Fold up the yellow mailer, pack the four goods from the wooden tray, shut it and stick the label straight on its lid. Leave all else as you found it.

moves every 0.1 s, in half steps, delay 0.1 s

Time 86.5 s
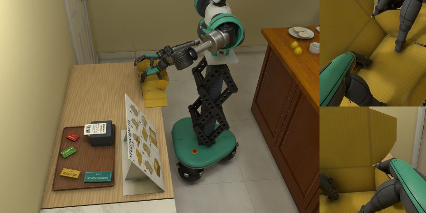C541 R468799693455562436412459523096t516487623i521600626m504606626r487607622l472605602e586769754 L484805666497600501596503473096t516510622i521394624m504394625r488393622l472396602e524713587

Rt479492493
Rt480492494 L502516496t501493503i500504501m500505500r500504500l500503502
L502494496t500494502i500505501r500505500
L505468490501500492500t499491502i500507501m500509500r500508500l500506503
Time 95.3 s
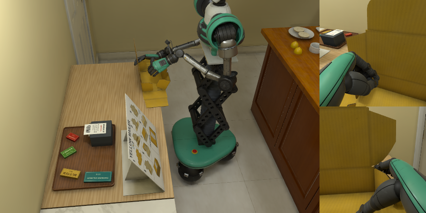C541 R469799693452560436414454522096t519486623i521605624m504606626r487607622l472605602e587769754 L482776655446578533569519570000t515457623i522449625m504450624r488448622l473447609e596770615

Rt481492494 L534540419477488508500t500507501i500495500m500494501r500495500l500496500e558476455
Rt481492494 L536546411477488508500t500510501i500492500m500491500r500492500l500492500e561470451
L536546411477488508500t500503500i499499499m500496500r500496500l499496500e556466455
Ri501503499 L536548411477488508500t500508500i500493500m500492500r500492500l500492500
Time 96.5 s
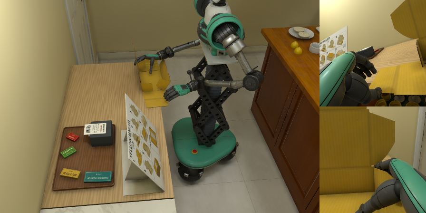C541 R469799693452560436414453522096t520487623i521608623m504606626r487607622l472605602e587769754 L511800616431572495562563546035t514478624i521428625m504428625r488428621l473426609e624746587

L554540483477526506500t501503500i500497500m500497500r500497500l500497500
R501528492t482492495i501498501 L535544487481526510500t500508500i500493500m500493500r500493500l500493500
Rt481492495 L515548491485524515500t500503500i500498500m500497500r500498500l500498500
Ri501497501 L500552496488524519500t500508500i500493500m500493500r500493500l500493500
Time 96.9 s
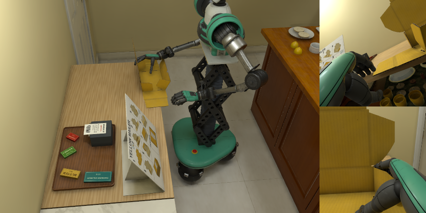C541 R469799693452560436414453521096t521487623i521607624m504606626r487607622l472605602e587768754 L522808613426567497565573522048t515484624i521422625m504422625r488421622l473419609e623738578

L492556499490526521500t500503500i500498500m500498500r500498500l500498500
Rt481493495 L488556499492526523500t500507500i500493500m500493500r500493500l500493499
Rt480493495 L488554499492524523500t500502500i500497500m500497500r500497500l500498500
Rt479494495i501498501 L488554501492524521500t500507500i500493500m500492500r500492500l500495499
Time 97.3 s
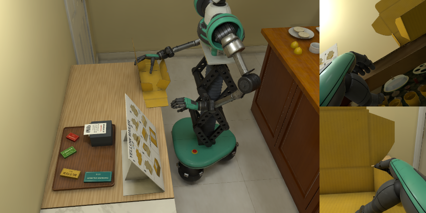C541 R469799693452560436414454521096t520487623i521606624m504606626r487607622l472605602e587768754 L522819613416554506555584505060t515491624i521416625m504416625r487416622l473413609e614746579

Rt478494495 L482548500492522517500t500503500i500498500m500498500r500498500l500499500e442544523
L464530497495514512500t500507500i500493500m500493500r500493500l500494498e441530511
Rt477494494 L459512492497508506500t500511500i500489500m500490500r500490500l500491496e454514500
Rt478494495 L472506493t500515499i500485499m500485500r500488500e476504498
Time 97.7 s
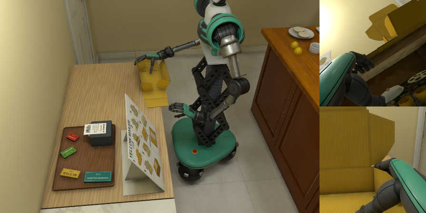C541 R469799693452560436414454522096t520487623i521607624m504606626r487607622l472605602e588768754 L517827614411542517542591493071t515496624i521410625m504410625r487410622l473408608e602756584

Rt477495494i501496501 Lt500512499i500489499m500488500r500488500l500492496
Rt476496494 Li500494499l499493496
hold
Rt475495494
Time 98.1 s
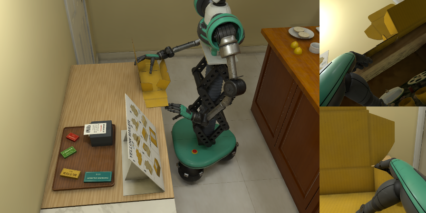C541 R469799693452559436414454522096t519488623i521605624m504606626r487607622l472605602e588769754 L514828613411542518541591492096t515511623i521394624m504395625r487394622l473399604e599756584

Rt476495494 L498500500
hold
Rt477495494i502499501
hold
Rt478495494
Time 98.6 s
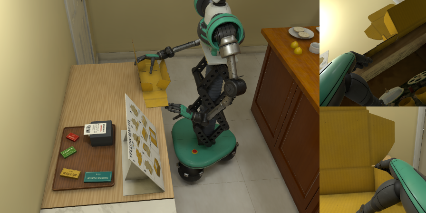C541 R469799693452559436414454522096t519488623i520605624m504606626r487607622l472605602e588769754 L514828613411542518541591492096t515512623i521394624m504394625r487393622l473399604e599756584

Rt478495494i503496501
hold
Rt479495495 L498498498
Rt480494495i502497501 L497480494500504500500
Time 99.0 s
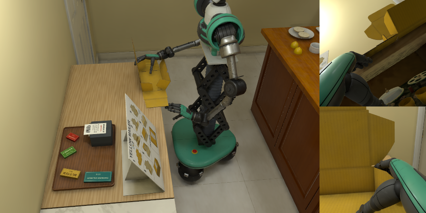C541 R469799693452559436414454522096t519488623i521605624m504606626r487607622l472605602e588769753 L514828613411542518541591492096t515512623i521394624m504394625r487393622l473399604e599756584

Ri502496501 L495456487500508500500
Ri502495502 L496444484500510500500
Ri502494502 L496442484500510500500m500499500
Ri501493502 L493444493500506498500
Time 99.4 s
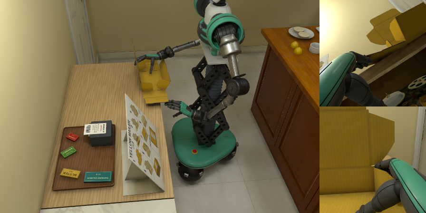C541 R469799693452560436414454522096t520487623i521604624m504606626r487607622l472605602e588769754 L514818611412542522541591489096t515512623i521394624m504395626r487393622l473399604e600750577

Ri501492502 L490444503500502496500
Rt479495495i501492502 L487444515499500494500m501498499
Rt478495495 L482446522497496492500
Rt478496495i501492502 L481448528497494490500m500499500
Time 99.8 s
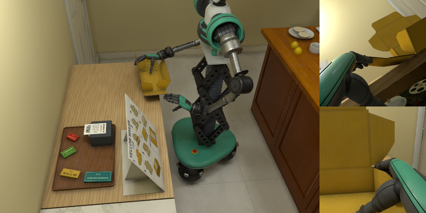C541 R469799693451559436414453522096t520487623i521602625m504606626r487607622l472605602e588769753 L512807613414546523544589488096t515512623i521395625m504393625r487393622l473399604e601740568

L481450530499494488500
Rt477496495i501491502 L481452534497492486500m500501500e511476489
Ri501490502 L482456541497492486500i500498499m500501500
Rt478497495 L484460545498490484500
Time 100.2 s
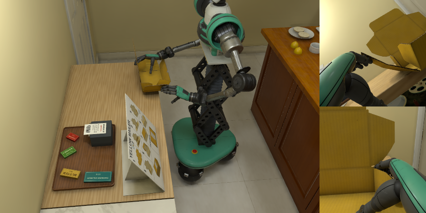C541 R469799693451559436414453522096t519486623i521601625m504606626r487607622l472605602e588769753 L509796619418555517553584489096t515512623i521395625m504393625r487393622l473398604e603733564

Ri501491502 L486464545498488484500
Rt477497495i501491502 L490470547498480484500i501496498
Rt478497495 L496478548500472484500i501494498
L498482546500466484500
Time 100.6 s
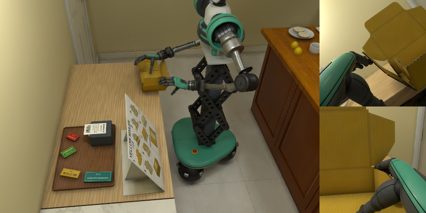C541 R469799693451559436414453523096t519486623i521600625m504606626r487607622l472605602e588769753 L507789629424564506564577495096t515512623i520398625m504394625r487393622l473398604e607734567

Rt479497495 L498484546500464484500i501494498
Rt480497495 L496484546500466484500i501496499
Rt481496496 L496486544499468486500
L494490540501474490500i501499500
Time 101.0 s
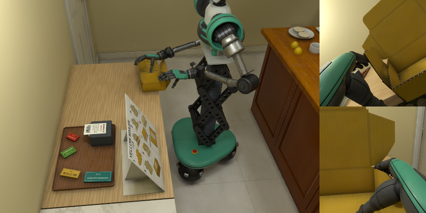C541 R469799693451559436415453523096t519487623i521600625m504606626r487607622l472605602e588769753 L507786638432573488572569513096t515512623i521392623m504394625r487393622l473398604e615749583

Rt482495496 L493496535501482494500
L491500529500488496500i501500500
Rt482496496 L490502525500492496500
L482502518500500496500i500501500
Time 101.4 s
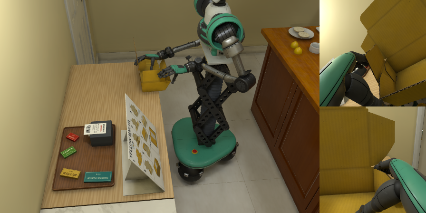C541 R469799693451559436415453522096t520486623i521598626m504606626r487607622l472605602e588769753 L507785645438576480572565523096t515512623i522392623m504394625r487393622l473398603e616759599

Rt481496496 L477502510500508496500i500501501
L470502503503516494500i500501501e476502478
L468502501503522492500i500502501
L466504501501526490500
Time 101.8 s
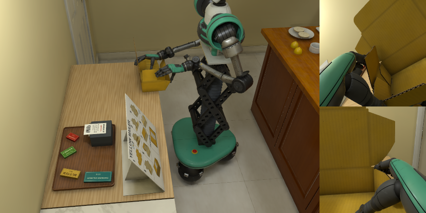C541 R469799693451559436415453522096t520487623i521598626m504606626r487607622l472605602e588769753 L502785648439578485576563518096t515513623i520393624m504394625r487393622l473398603e613761601

Rt481495495 L468508501501528486500
Rt481494495 L468508503500528482500t501497501i502502501
L468508503498528478500
L471512505494524473500t500495502
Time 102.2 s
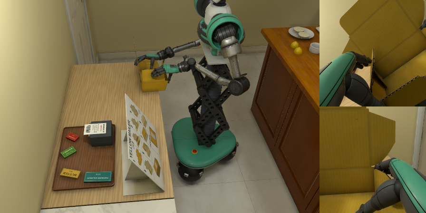C541 R469799693451559436415453523096t520487623i521598626m504606626r487607622l472605602e588769753 L497786649446584497584554503096t515516622i520394624m504394625r487393622l472397603e607760592

Rt482493495 L477514506489520471500t500494502i502502501
L484512504490512477500t500493502
Rt483492495 Lt500493502
Lt499493502
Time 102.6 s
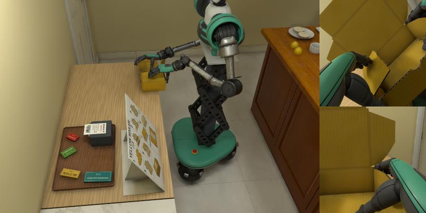C541 R469799693451560436414453522096t520486623i521598626m504606626r487607622l472605602e588769753 L494788651461592498592539490096t516515622i521395625m504394625r487393622l472397603e596760587

L496502500i502500500
Rt482493495 Lt499493502
Rt481494495 Lt500493502
Rt480494495 Lt500492502i501499500
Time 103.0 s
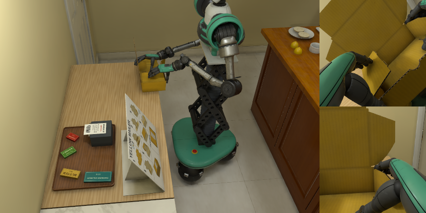C541 R469799693451559436414453522096t520486623i521597626m504606626r487607622l472605602e588769753 L494788651461592498592539490096t515514622i522396625m504394625r487393622l472397603e595760587

hold
Ri501493502 Lt500492502
Rt480494495
Ri501493502 Lt500493501
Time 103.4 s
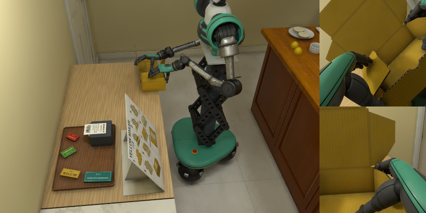C541 R469799693451559436414453522096t520486623i521599626m504606626r487607622l472605602e588769753 L494788651461592498592539490096t515513623i522394624m504394625r487393622l472397603e595760587

Rt479494494i501493501 Lt500494501i500501500
Lt500495501i499500500
Ri501494501
Rt480493494
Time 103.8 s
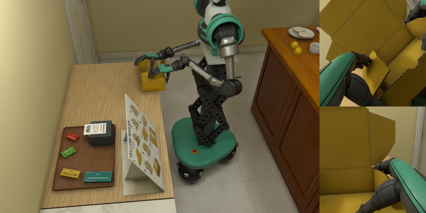C541 R469799693451559436414453522096t520487623i520598626m504606626r487607622l472605602e588769753 L494788651461592498592539490096t515511623i521393624m504394625r487393622l472397603e595760587

Rt482493495i501494502 L494502497i501502500
hold
Rt483493495i502493502
Ri502493501 Li500502501
Ri502494501 Li500503501
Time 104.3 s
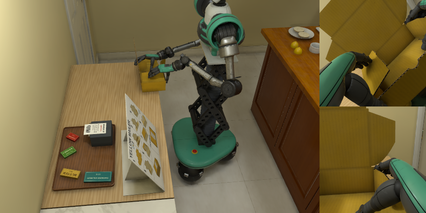C541 R469799693451559436415453522096t520486623i520599626m504606626r487607622l472605602e588769753 L494788651461592498592539490096t515511623i521393623m504394625r487393622l472397603e595760587

Ri502495501
Ri502497501
Rt483493495 Li501504501
Li500507502
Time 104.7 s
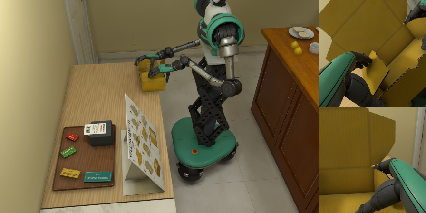C541 R469799693451559436414453522096t521487623i521599626m504606626r487607622l472605602e588769753 L494788651461592498592539490096t515511623i521393623m504394625r487393622l472397603e595760587

Li500509503
Li500510503
Rt484493496 Li500510503
hold
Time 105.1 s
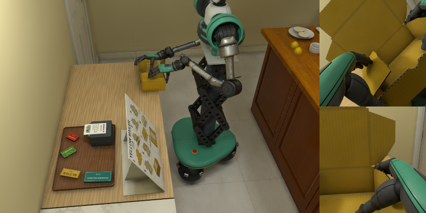C541 R469799693451559436414453522096t521487623i521599626m504606626r487607622l472605602e588769753 L494788651461592498592539490096t515511623i521398625m504394625r487393622l472397603e595760587

hold
Lt501497500i500505501
Rt483494496i501496501
Rt482494496
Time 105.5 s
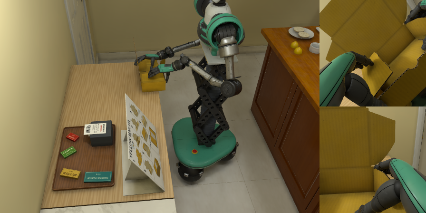C541 R469799693451560436414453522096t521487623i521599626m504606626r487607622l472605602e588769754 L494788651461592498592539490096t515511623i521403626m504394625r487393622l472397603e595760587

Rt481494496 Li500503500
Li500502500
Lt500497501
Li500503501
Rt480495496
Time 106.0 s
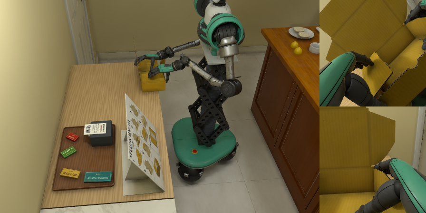C541 R469799693451560436414453522096t521487623i521600626m504606626r487607622l472605602e588769754 L494788651461592498592539490096t516511622i521403626m504394625r487393622l472397603e595760587

Rt479495496i501497501
Li500502500
R501528492 Lt499496501i500501500
Rt477495495i501496501
hold
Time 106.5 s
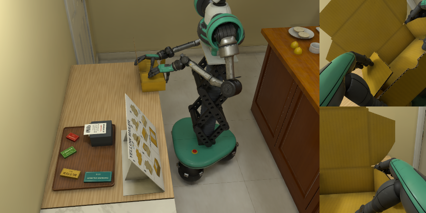C541 R469799693452559436414454522096t520487623i521601626m504606626r487607622l472605602e588769754 L494788651461592498592539490096t516511623i521403626m504394625r487393622l472397603e595760587

Rt476496495
Rt475496495
hold
Rt475496494
Rt474496494
Ri502497501
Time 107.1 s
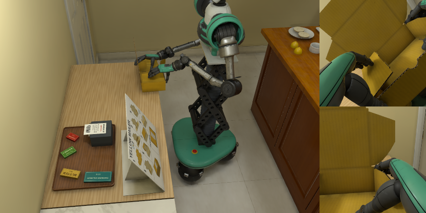C541 R469799693452559435414454522096t519487623i520601626m504606626r487607622l472605602e587769754 L494788651461592498592539490096t515510623i521403626m504394625r487393622l472397603e595760587

Rt473496494
hold
Ri502496501
Rt475496494
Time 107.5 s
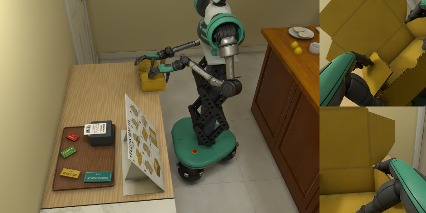C541 R469799693452559435414454522096t519487623i520601626m504606626r487607622l472605602e588769754 L494788651461592498592539490096t516510623i521403626m504394625r487393622l472397603e595760587

Rt473496494
Rt473496493 Lt499498500
Rt472496493
hold
R498530496507500509500t471496493
Rt470497492
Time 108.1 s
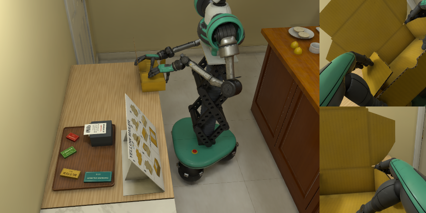C541 R469799693452559435414454523096t518488623i520601626m504606626r487607622l472605602e588769754 L494788651461592498592539490096t515510623i521403626m504394625r487393622l472397603e595760587

Ri503496501
hold
R500530496 Li500503501
Rt471496492i503496501
